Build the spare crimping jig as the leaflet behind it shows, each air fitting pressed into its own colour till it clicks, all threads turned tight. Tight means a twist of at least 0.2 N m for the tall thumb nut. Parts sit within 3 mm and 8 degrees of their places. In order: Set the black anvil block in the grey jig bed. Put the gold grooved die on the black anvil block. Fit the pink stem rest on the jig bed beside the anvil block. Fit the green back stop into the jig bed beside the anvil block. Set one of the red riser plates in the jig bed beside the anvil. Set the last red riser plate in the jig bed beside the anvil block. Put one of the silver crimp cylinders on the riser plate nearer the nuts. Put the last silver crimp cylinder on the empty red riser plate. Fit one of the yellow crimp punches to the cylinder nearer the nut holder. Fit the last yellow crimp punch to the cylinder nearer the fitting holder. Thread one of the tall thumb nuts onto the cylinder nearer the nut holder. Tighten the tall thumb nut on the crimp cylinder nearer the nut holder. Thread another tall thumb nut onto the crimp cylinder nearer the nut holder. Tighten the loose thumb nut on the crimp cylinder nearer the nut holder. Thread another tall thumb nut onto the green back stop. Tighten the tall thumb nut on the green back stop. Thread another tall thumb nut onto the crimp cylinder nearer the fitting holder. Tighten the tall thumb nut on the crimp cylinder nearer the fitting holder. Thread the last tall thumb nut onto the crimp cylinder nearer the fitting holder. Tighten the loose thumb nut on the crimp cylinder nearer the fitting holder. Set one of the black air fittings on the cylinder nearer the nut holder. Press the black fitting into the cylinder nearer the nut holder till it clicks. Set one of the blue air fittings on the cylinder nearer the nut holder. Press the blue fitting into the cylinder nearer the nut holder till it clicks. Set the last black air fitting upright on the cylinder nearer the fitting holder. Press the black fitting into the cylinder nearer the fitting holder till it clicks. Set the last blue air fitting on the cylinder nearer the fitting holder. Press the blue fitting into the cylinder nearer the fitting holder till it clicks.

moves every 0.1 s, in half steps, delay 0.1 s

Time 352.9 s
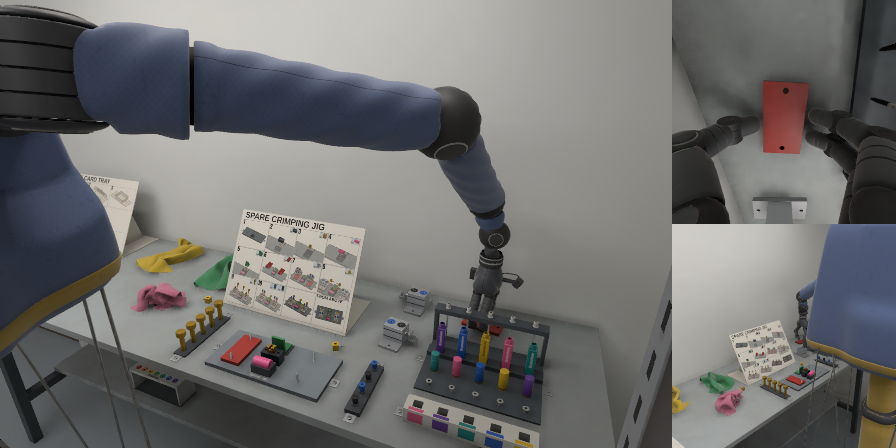C522 R597680505499600499444499417057t500460666i515539667m485539667e540528434

hold
Rt500499500
hold
Rt500501498i500496494m500496494
Rt500505493i500495493m500495493
Ri500495494m500495494
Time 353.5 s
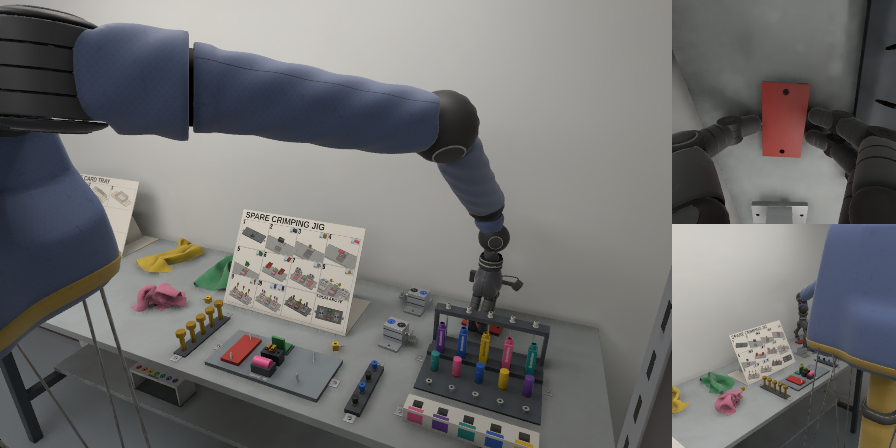C522 R597681505499600500444499417055t500460665i515538666m485538666e540529434

Rt500503496i500496498m500495498
Rt500501499i500496500m500496500
Rt500501500i500495500m500499500
R496496498t500500502i500499500
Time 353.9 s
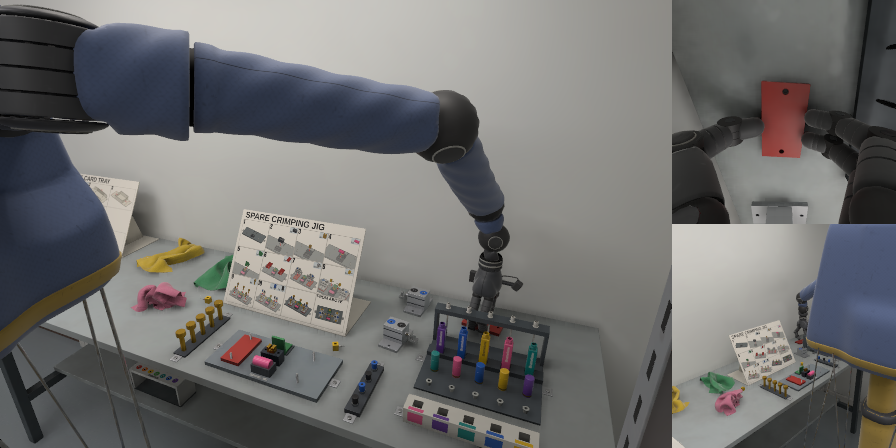C522 R597681505499600500444499417045t500465659i515533660m485532660e540529434

Rt500502502i500498499m500498499
Rm500497499
Rt500503499i500497499m500496499
hold
hold
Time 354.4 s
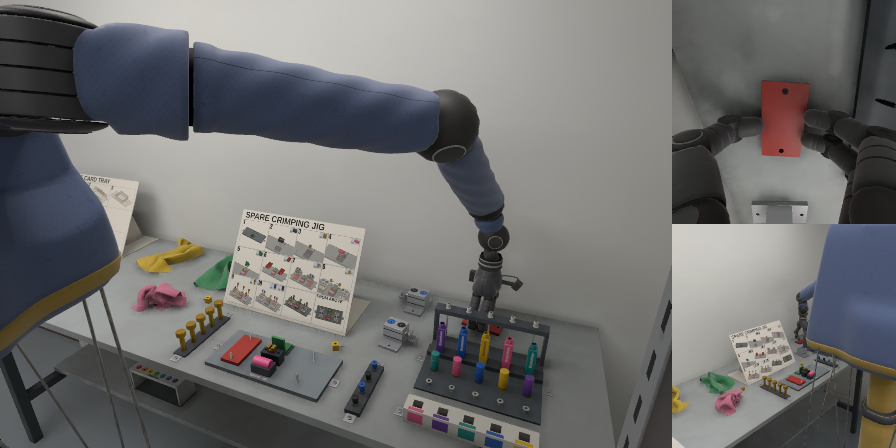C522 R597681505500600500444500417046t500464660i515532661m485532660e540529434

R497474500500496500500t500504498i500496499
R496446505500490500500t500505498m500496499
R491420515498476501500e503466500
R479408519497464500500t500506497i500495498m500495498e505458504
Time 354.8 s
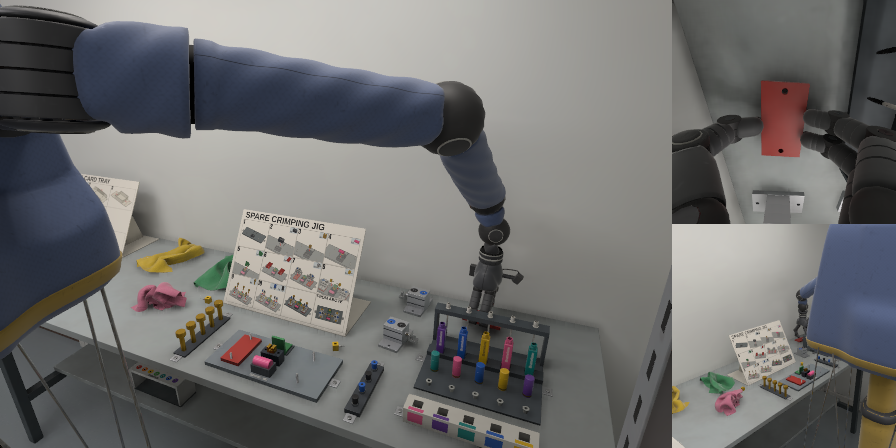C522 R597675506499600500449500414046t500464660i515532661m485532660e541526432

R461408512497458500500
R444412500497460500500t500507497m500494498e514450472
R421416483498460501500e520456444
R400416471500460500500t500509497i500494498m500493498
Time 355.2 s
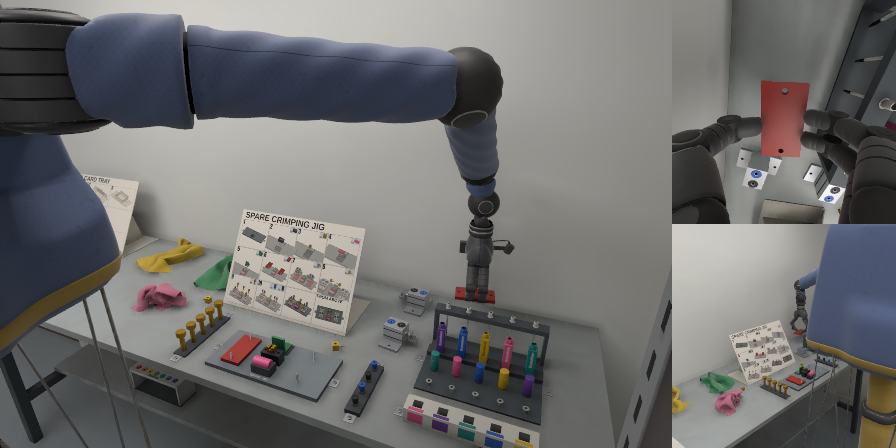C522 R588657507501600498475498403046t500464660i515532661m485532660e545513426

R382428462500458500500
R370448459501458502500
R363472457501456502500t500510496i500492498m500492498
R362490455501456502500
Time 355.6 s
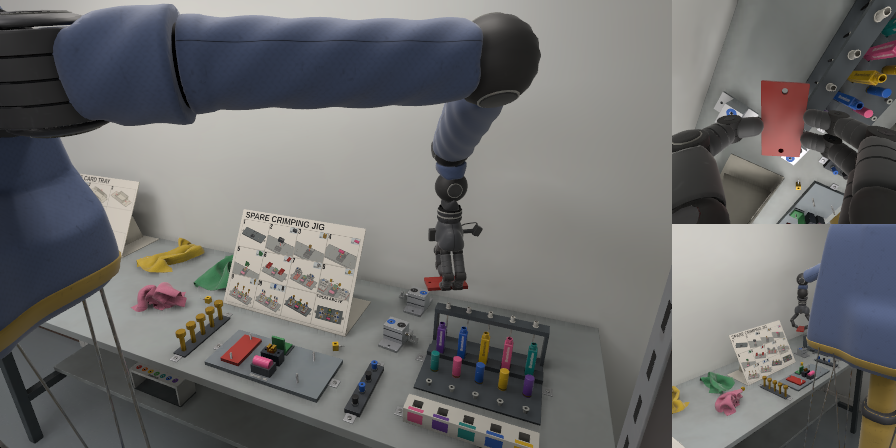C522 R564644499502600500506500400045t500464660i515532661m485532660e549503408

R363508449501456502500t500511495i500491497m500491497e505516451
R368518443502456503500e504528446
R370526439502456503500t500513494i500490496m500490496e503524455
R372528439502456503500
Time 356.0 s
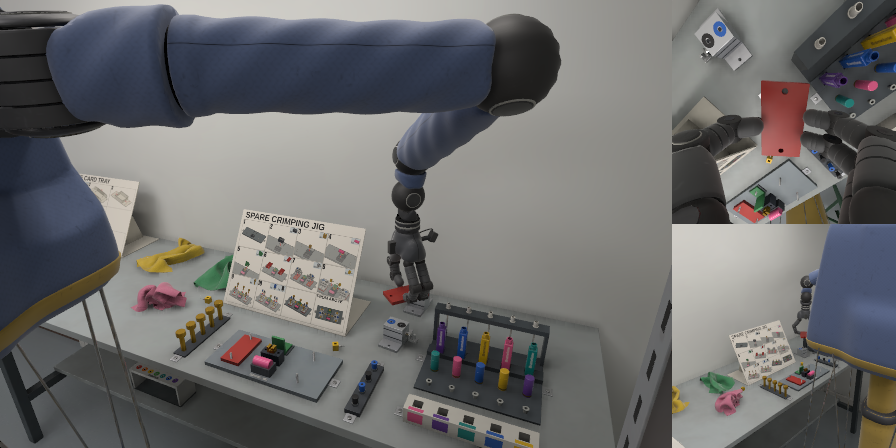C522 R536647488501600502537502407045t500464660i515532661m485532661e551504396

R372532439501456504500
R375536440501456504500
R374540438502456503500
R375538440504456505500e498524497
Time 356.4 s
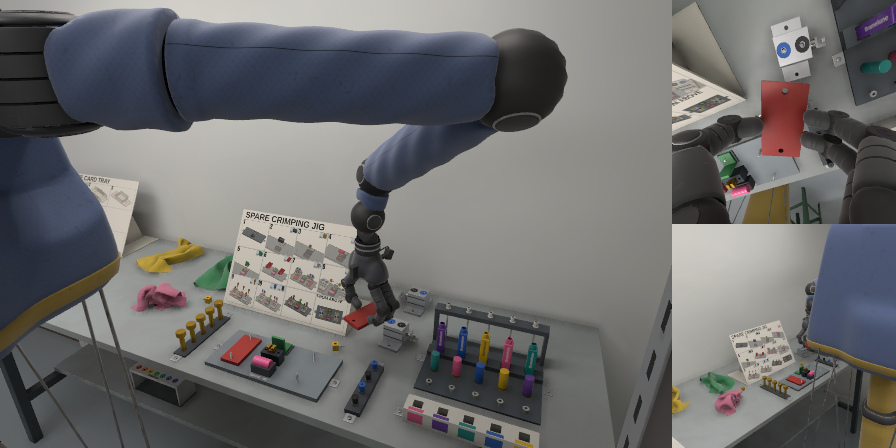C522 R510654476499600503565503424045t500464660i515532661m485532661e551508391

R374536438502456506500e498522507
R380532443501458504500
R395530449501464504500
R415530459501472504500
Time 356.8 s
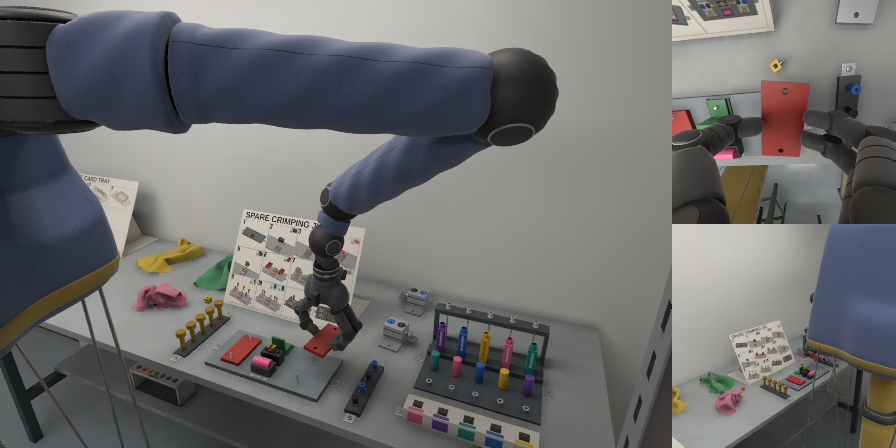C522 R485662463495600504585506448045t500464660i515532661m485532661e550513394

R446532473500482503500e497536502
R473532485501492502500e494540489
R490520493e496526485
Re499508488
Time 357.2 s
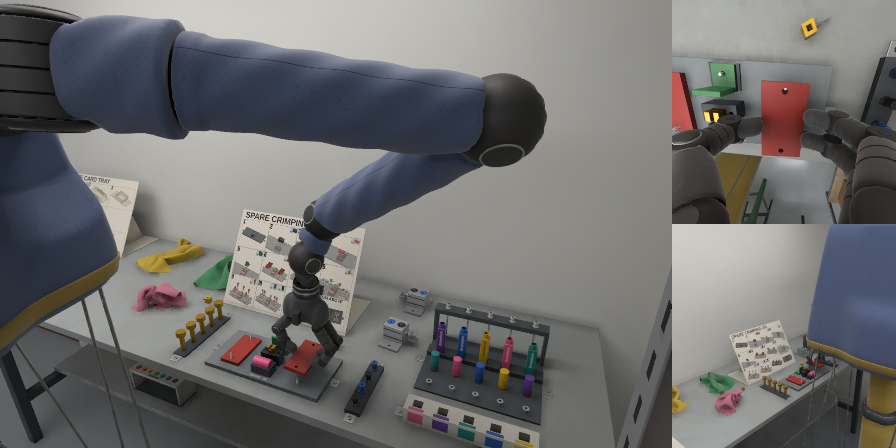C522 R475669458493600504590508458045t500464660i515532661m485532661e549521396

R498496501500500500500
hold
hold
hold
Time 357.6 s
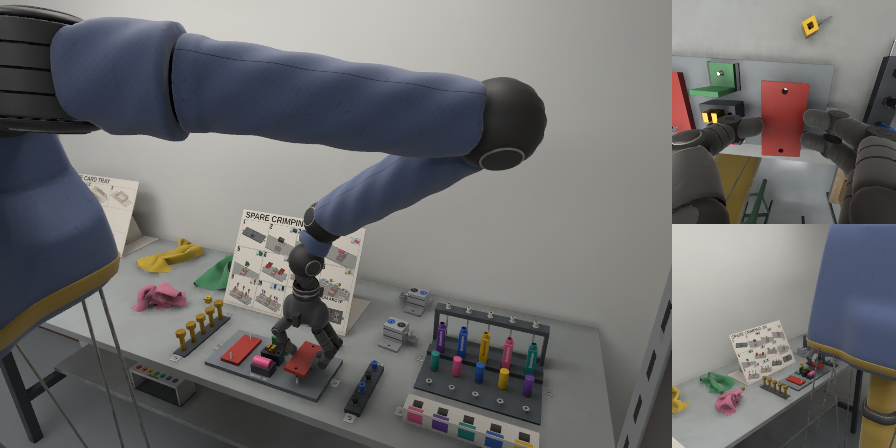C522 R475670458493600503590508458045t500464660i515532661m485532661e549522396

hold
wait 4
R498498501
hold
R497496500
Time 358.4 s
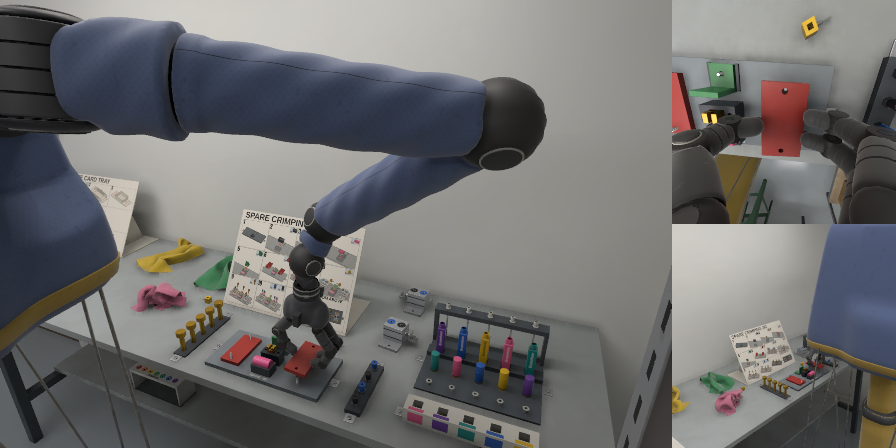C522 R475670458493600504590508458045t500464660i515532661m485532661e549522396

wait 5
R497498500499498498500
R497500500497498500500
R497500500497500500500
R497500500
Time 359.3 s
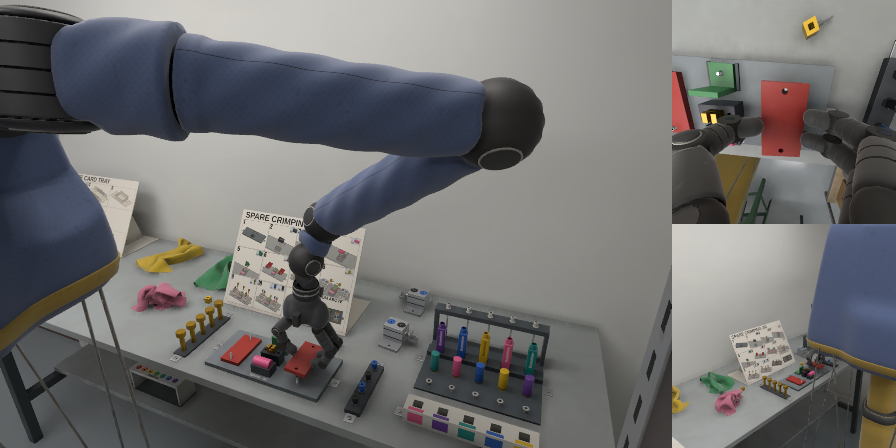C522 R475670458493600502591507458045t500464660i515532661m485532661e549522397

R496504498
R496508498
R499510498
R499514498
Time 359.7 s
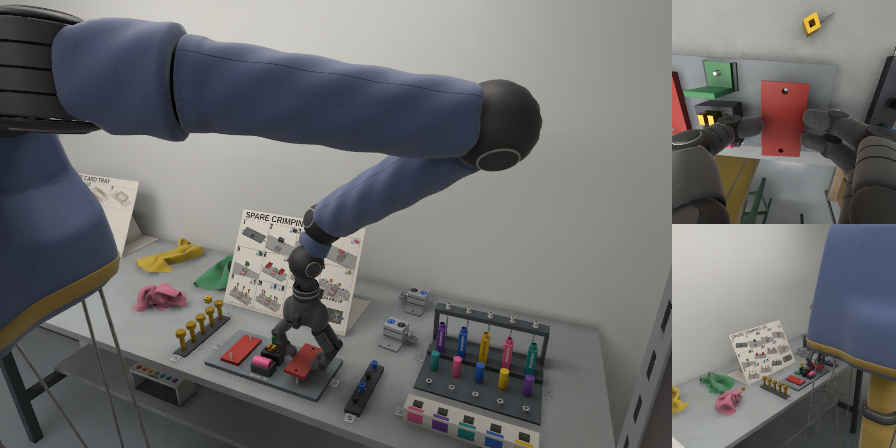C522 R475672458493600502590507458045t500464660i515532661m485532661e549523398

R497516500
R497514500
R497512500
R496510498
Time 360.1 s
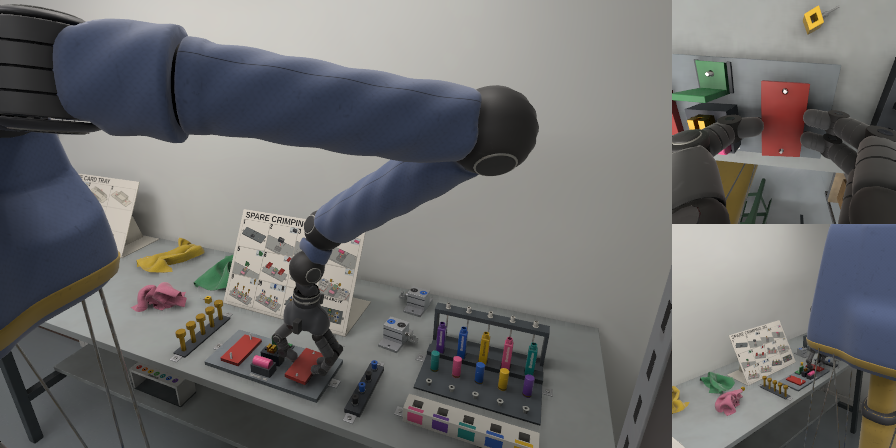C522 R475675458493600502591507458045t500464660i515532661m485532661e548525400

R496506498
R497502500
hold
hold
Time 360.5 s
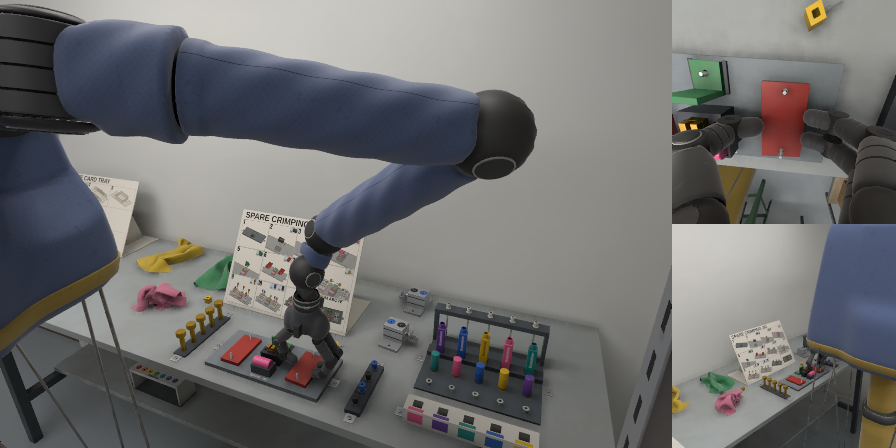C522 R475677458493600502590507458045t500464660i515532661m485532661e548527400

hold
Rt500507497i500495499m500495499
Rt500499500i500499500m500499500
Rt500499501i500502500m500502500
Rt500497505i500503500m500503500
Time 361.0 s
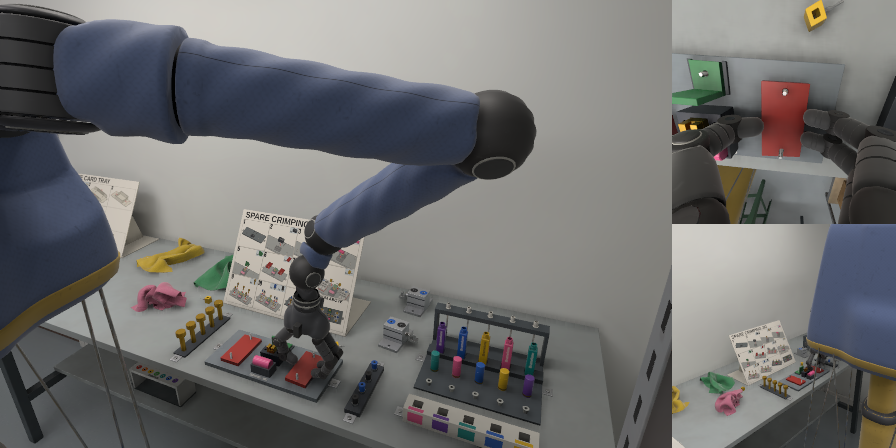C522 R475677458493600502591507458046t500464660i515532661m485532661e548527400

hold
hold
hold
Rt500498500
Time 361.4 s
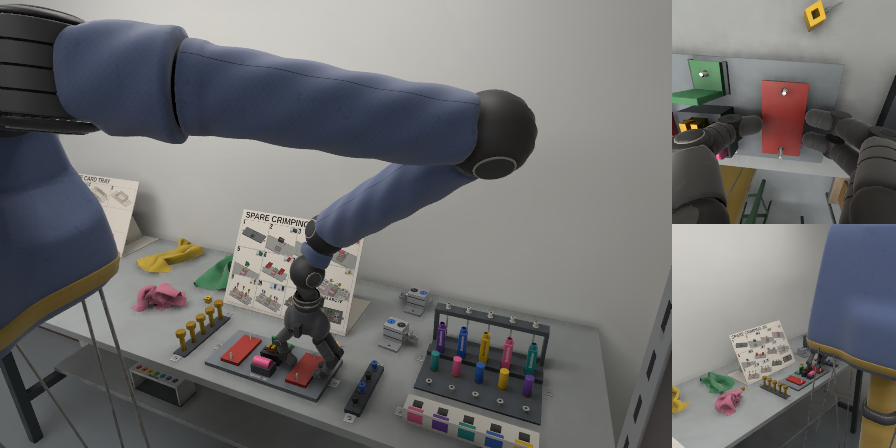C522 R475677458493600502590507458050t500462665i515535661m485535661e548526399

Rt500498499
Rt500498498
Rt500498497
Rt500498497
R496488498
R496472498t500497499
R497454500t500499499i500501500m500501500
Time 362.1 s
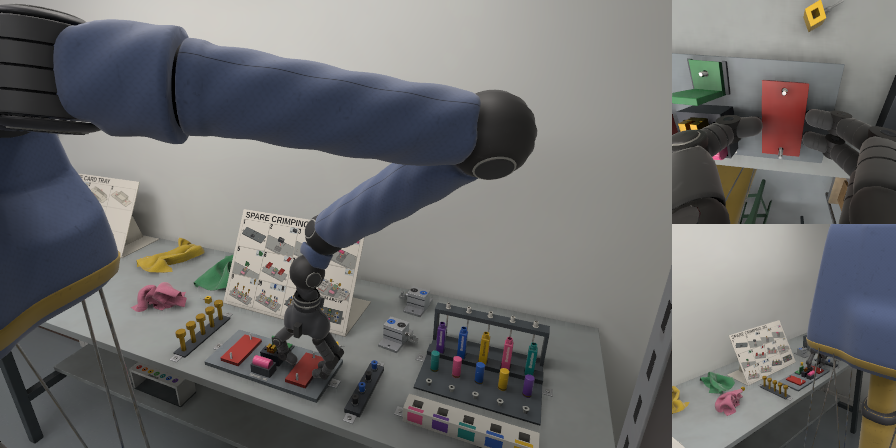C522 R475677458493600502590507458051t500462660i515535661m485535661e548526399

R497438500t500502500i500502502m500502502
R499432498t500502501
R497436500t500502501i500501501m500501501
R497452500e503474488
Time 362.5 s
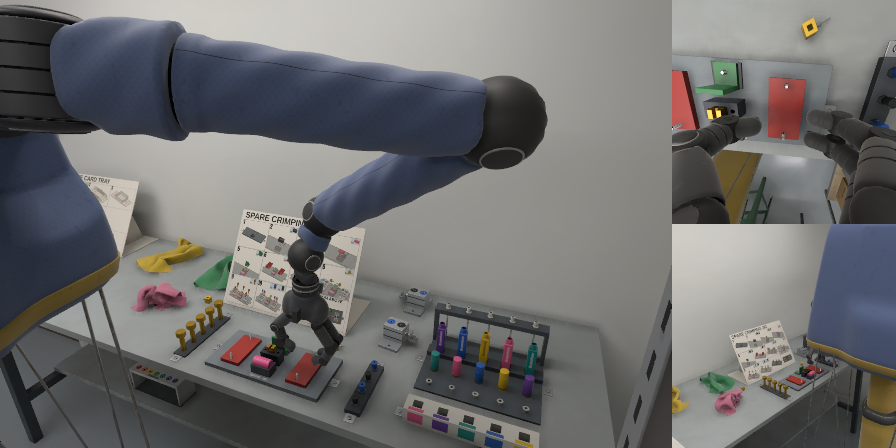C522 R475666458493600502590507458052t500462660i515537663m485537662e549521395

hold
R497494500
hold
hold
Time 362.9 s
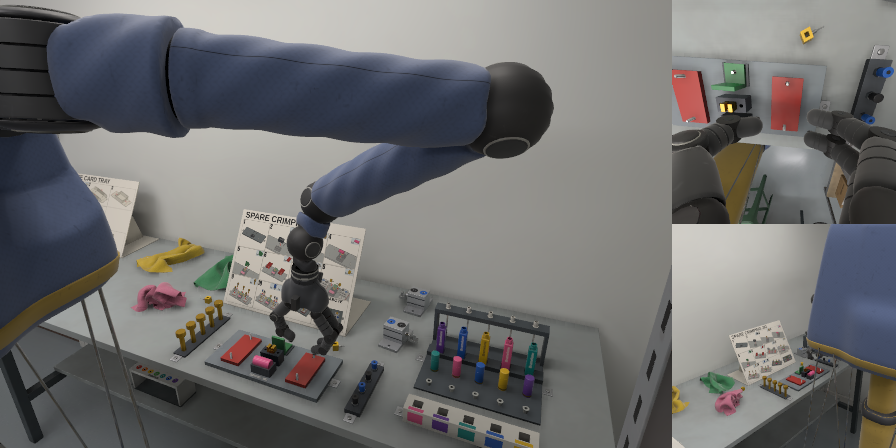C522 R475660458493600502590507458051t500462661i515536663m485537662e550518394

Rt500498502i500502502m500502502
Rt500487510i500514510m500514510
R497496500t500469517i500533517m500533517
Rt500453514i500544514m500544514
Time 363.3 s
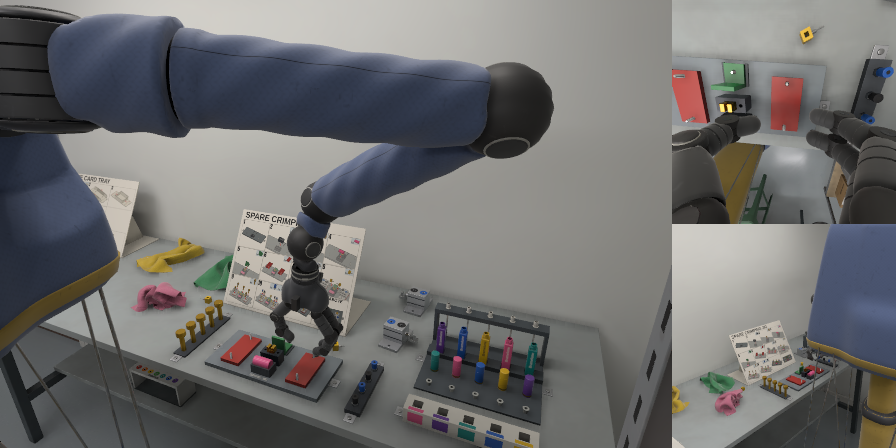C522 R475660458493600502590507458066t500456667i515544669m485544669e550518394

Rt500464508i500538506m500538506
Rt500479501m500522500
Rt500489497i500510498m500510498
Rt500494498
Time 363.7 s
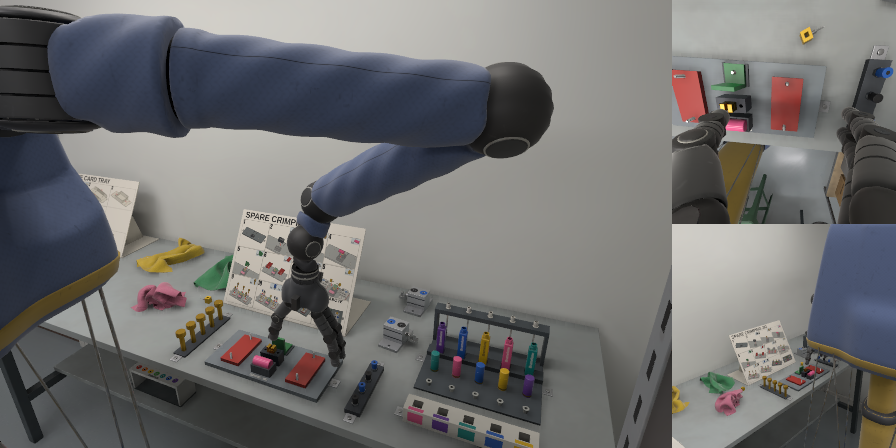C522 R475660458493600502590507458152t500413679i515588679m485588679e550518394

hold
R499488498500502500500t500508500i500492500m500492500
R500474500500504500500t500512500i500488500m500487500
R511464504502512499500t500511500i500489500m500488500
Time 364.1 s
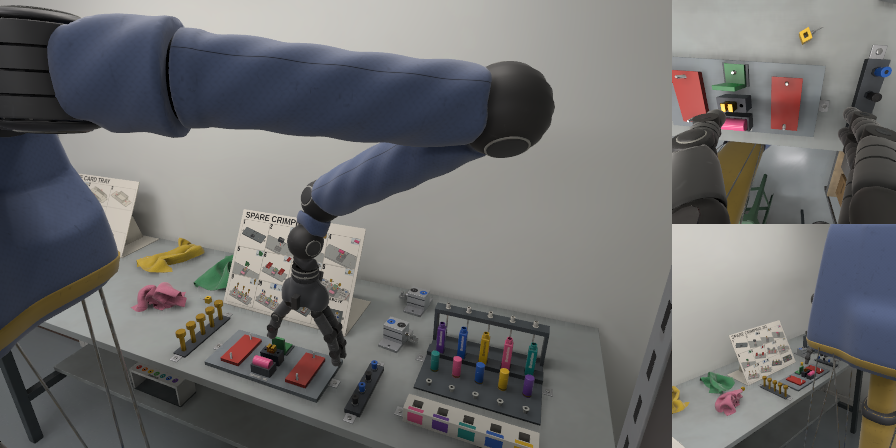C522 R476658458493600502590507457150t500413677i515586679m485586678e550517394

R526462510502524499500t500509499i500490499m500489499
R545464519499538498500t500507500i500489500m500489500
R556468527499548498500t500506500i500489500m500488500
R570472535499558498500t500506500i500488500m500487500e502478476
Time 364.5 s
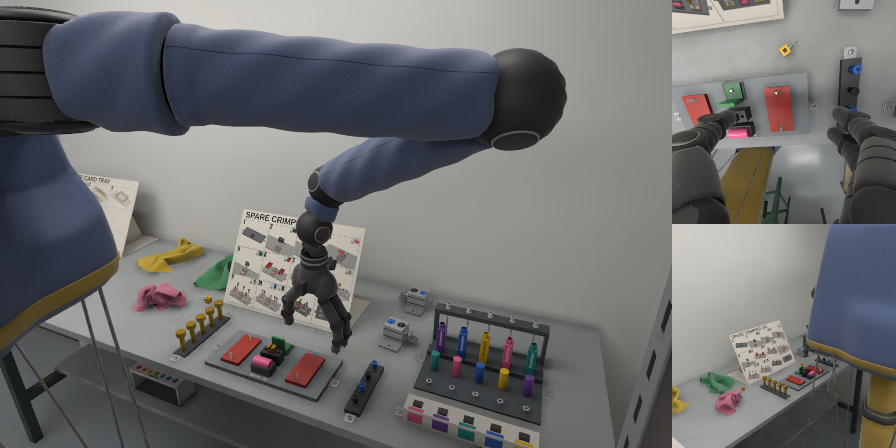C522 R483651461495600504579506440123t500425677i515571678m485570678e550514389

R577476541500568500500t500507500i500489500m500488500
R581480549500574500500t500507500i500489500m500488500
R579484550499578498500t500508500i500488500m500488500
R576486550499578498500t500508500i500488500m500488500e500494513
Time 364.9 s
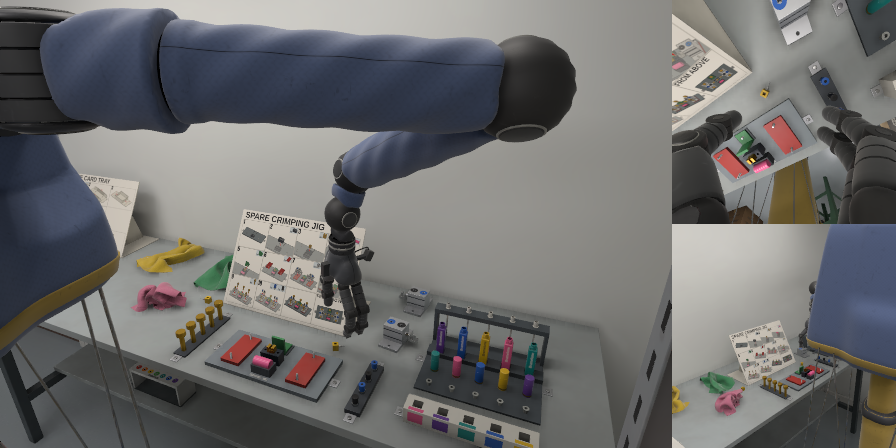C522 R499647471497600505540506409102t500433677i515558678m485556678e551510385

R573490552499580498500t500509500i500488500m500489500e500494523
R571490556499580498500t500509499i500495500m500495500e501496527
R567492554499580498500t500510500i500495500m500496500e498504534
R565494556499580498500t500509500i500497500e500506533
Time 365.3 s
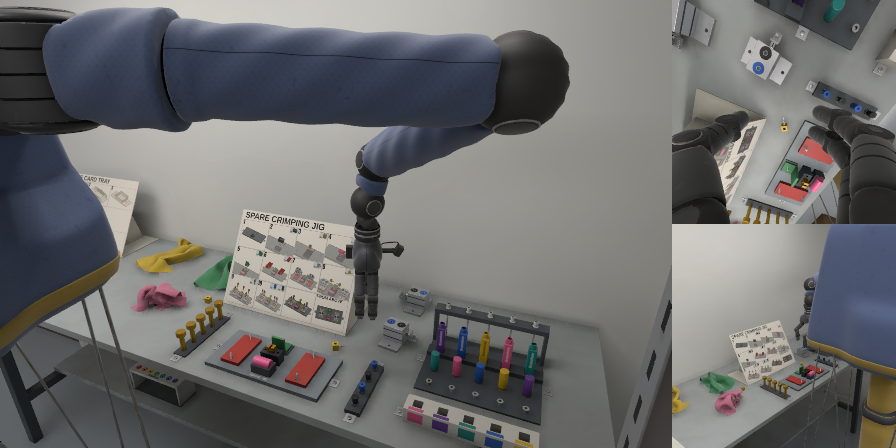C522 R515646482500600504484504401080t500443677i515547678m485545678e551509389

R562494558500580500500t500505500i500499500m500499500e497506542
R563494562500582500500t500506499i500493499m500493499e497504548
R560498562500580500500t500503500i500499500m500499500
R560502565500580500500t500502500i500498500m500499500
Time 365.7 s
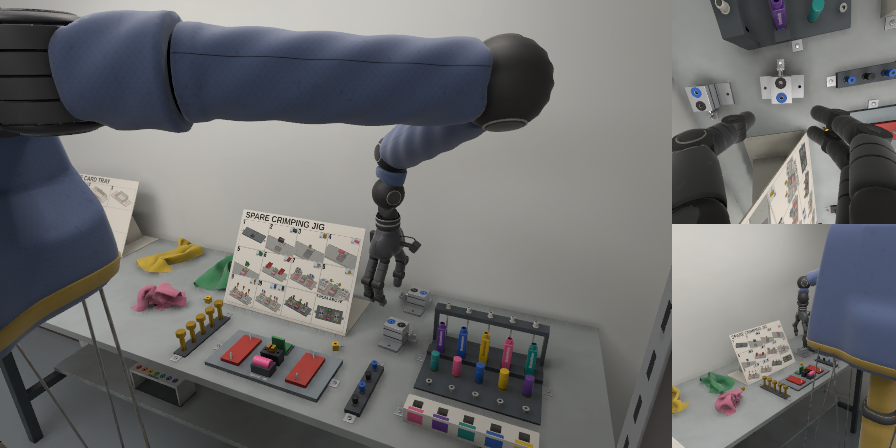C522 R529646495501600502431502427068t500451676i515543678m485542678e550510398

R558502569500580500500t500513498i500492499m500493499
R556506570500580500500t500503500i500501500m500502500
R556508573500580500500e486522574
R553514573500576500500m500505501e483524579
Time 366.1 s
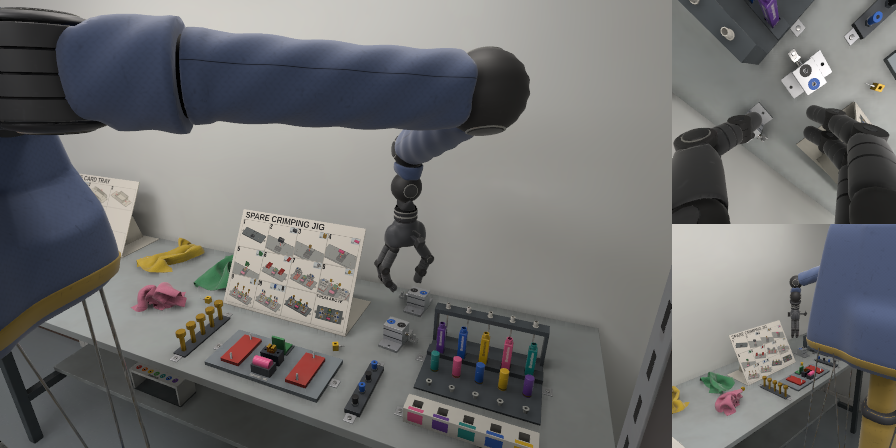C522 R542647510501600500403501477058t500459676i515539678m485540677e548513410

R549520573500574500500
R541528567502566499500t500499500
R531532557502556499500
R523536543502546499500
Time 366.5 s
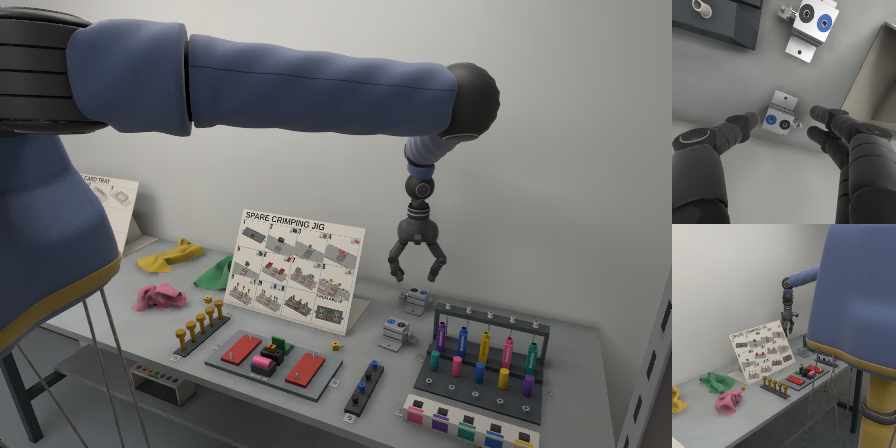C522 R552653525500600499404500528065t500455676i515543678m485543678e544519426

R516536531502536499500
R509534518502524499500
R502530509502516499500
R498522501
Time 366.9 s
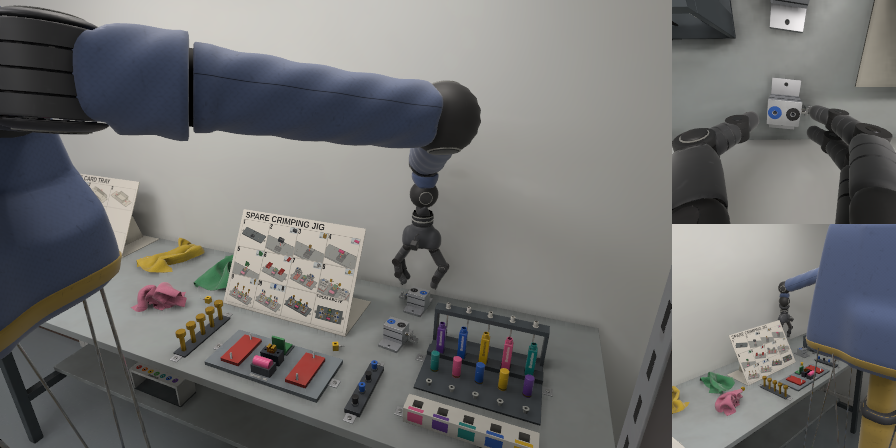C522 R556661531500600499413500550066t500455676i515543678m485543678e540526434

R496510498502504499500
hold
hold
hold
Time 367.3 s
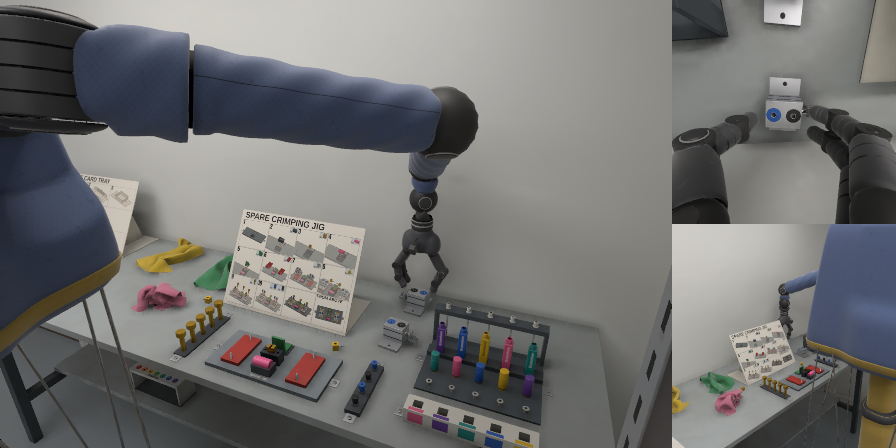C522 R556663531500600500415500553066t500455676i515543678m485543678e540528435

hold
hold
hold
hold
hold
hold
R498494497
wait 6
R497506500
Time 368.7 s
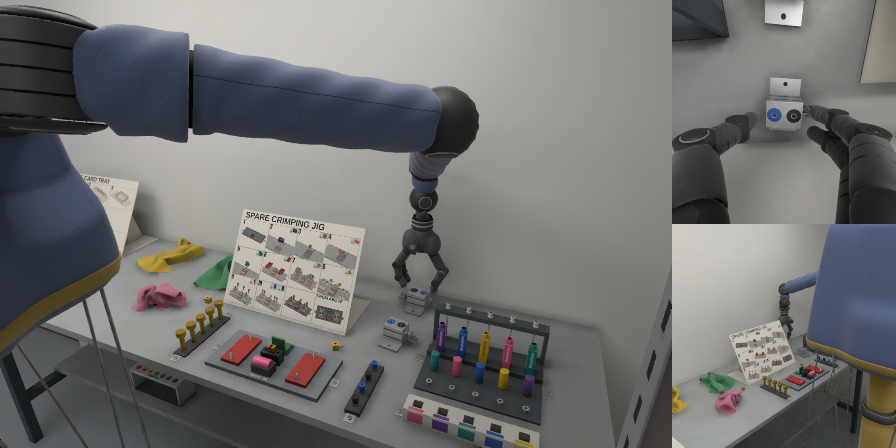C522 R556663531500600500415500552066t500455676i515543678m485543678e540528434

R497518500
R497524500
R498522501
R497518500e490512520
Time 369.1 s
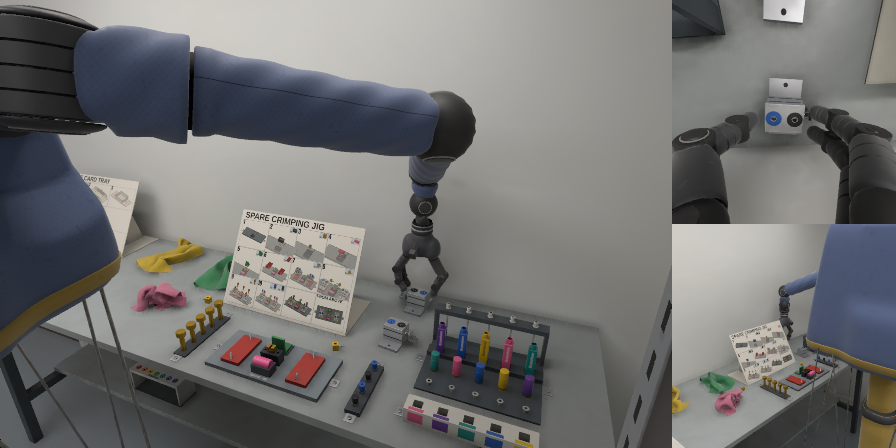C522 R556667531500600500415500552066t500455676i515543678m485543678e539530435

R496514498
R497504500500500500500
hold
R497496500
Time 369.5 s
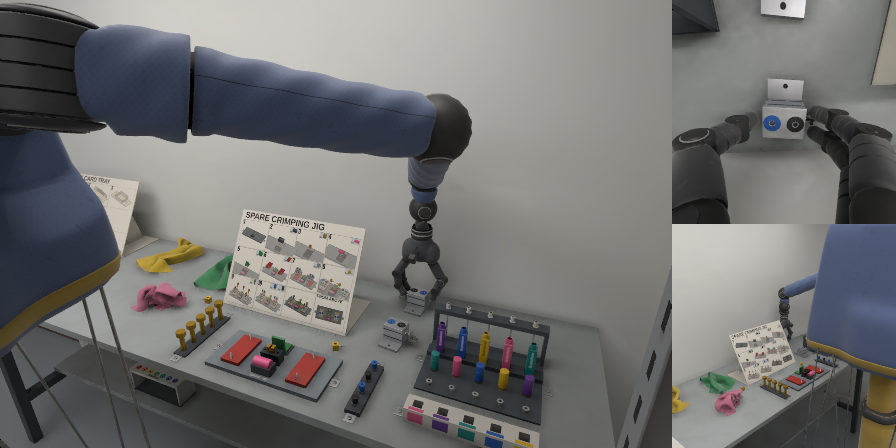C522 R556670531500600500415500552066t500455676i515543678m485543678e538531437

hold
Rt500504500i500496500m500496500
Rt500505500i500495500m500495500
Rt500505500i500495500m500495500
Rt500505500i500495500m500495500
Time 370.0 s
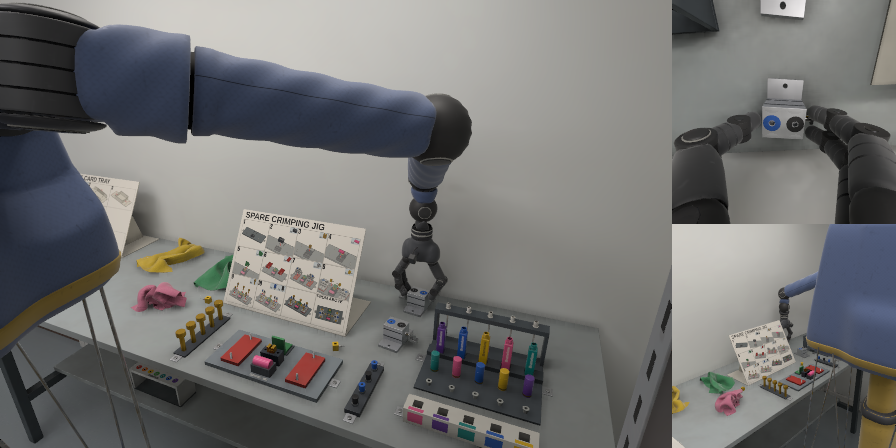C522 R556670531500600500415500552059t500459677i515540678m485540678e538531437

Rt500505500i500495500m500495500
Rt500505500i500495500m500495500
Rt500499500i500499500m500495500
Rt500510498i500493499m500493499
Rt500520494i500485496m500485496
Rt500529490i500479494m500479494
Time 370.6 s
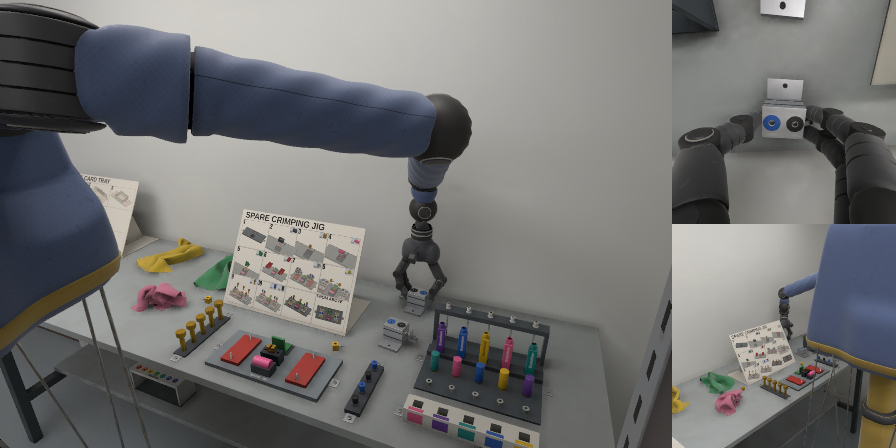C522 R556670531500600500415500552051t500462677i515535678m485535679e538531437

Rt500528491
Rt500528491i500478494m500478494
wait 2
R494474495500496500500
R487450487500490500500
R470428468500470500500
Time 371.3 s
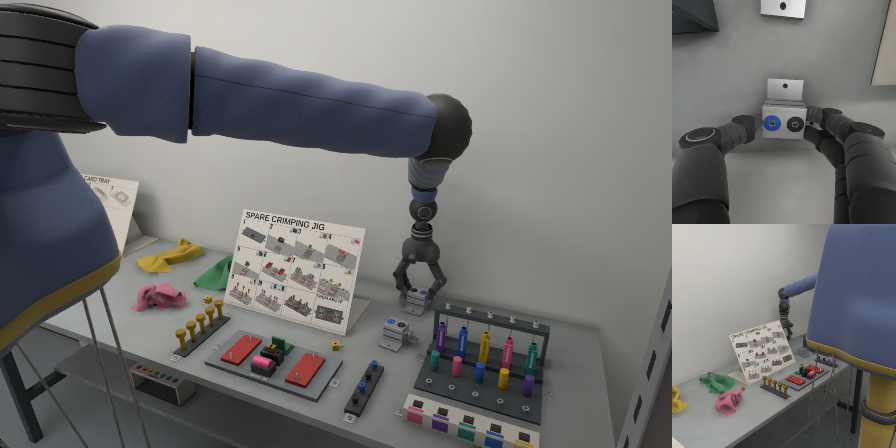C522 R556670531500600500414500552049t500464676i515535678m485535678e539531436

R449422443498450501500
R438420419498430501500
R434428402496418501500e528446418
R433442390496408501500e525448420
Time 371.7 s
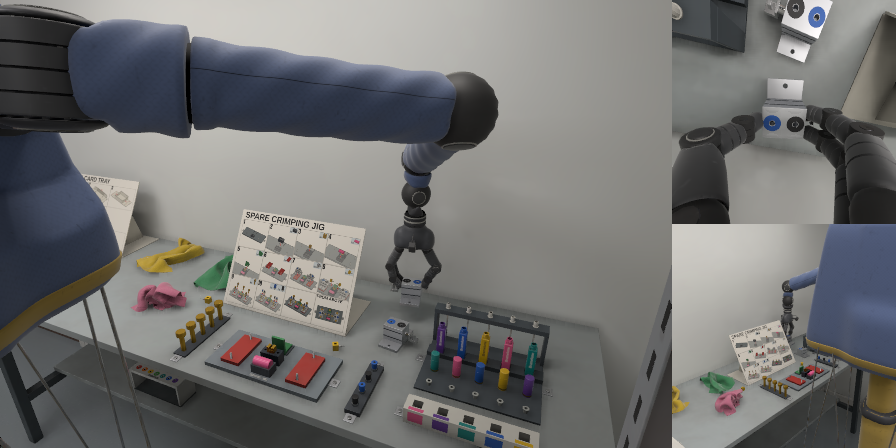C522 R547655521500600500402500521049t500464676i515535678m485535678e545521423

R429452391496406501500
R418464397496408501500
R404468408496410501500
R387478423497412500500
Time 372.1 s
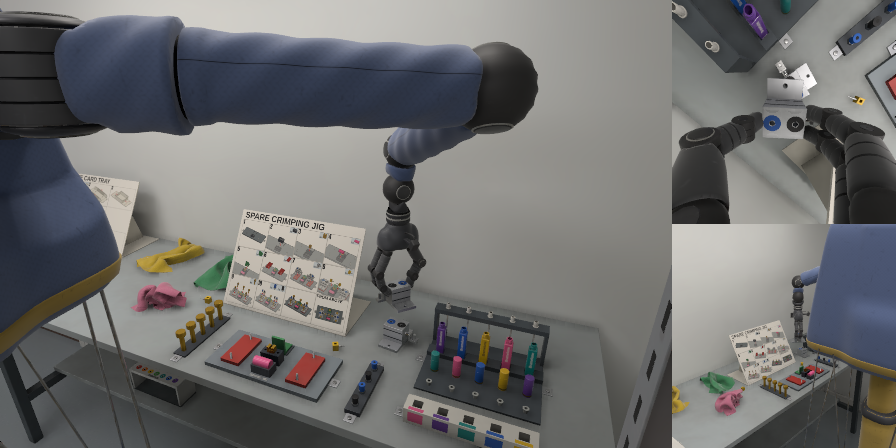C522 R533645498501600498410500457049t500464676i515535678m485535678e550511404

R375484440498414501500e501492484
R365492460497414502500e498496517
R362498478498416501500e495502542
R359506487498418501500e492512559
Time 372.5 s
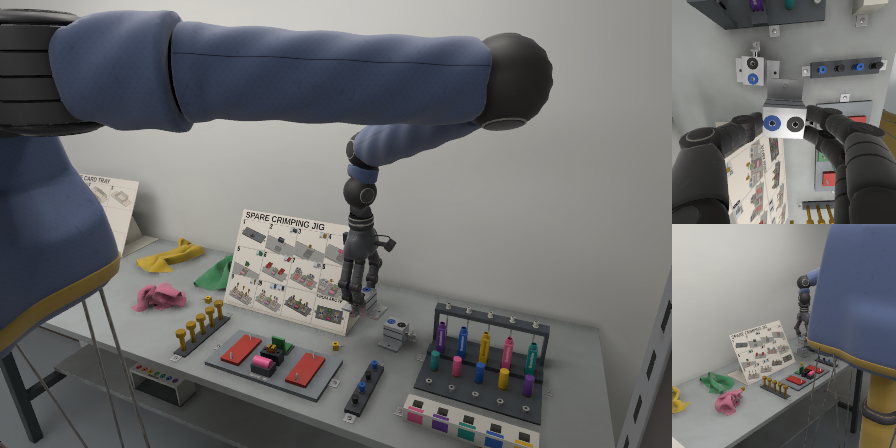C522 R508642485502600499453500412049t500464676i515535678m485535678e550509400

R358508493498418501500e489518571
R360508495498418501500e483520583
R361510496500418503500e478520590
R359508497500418503500e470522602
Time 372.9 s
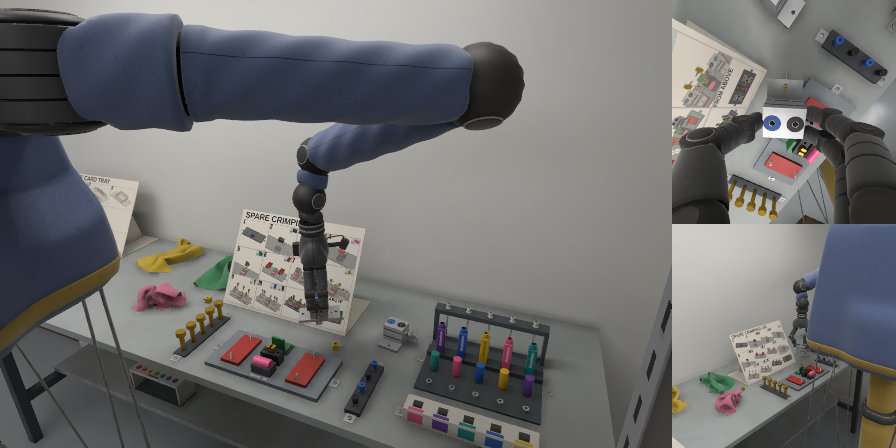C522 R480644483503600500511499401049t500464676i515535678m485535678e547512416

R361508496498420501500e465528608
R365516492498420501500e459532607
R369526487500420503500e451538603
R394532483500432503500
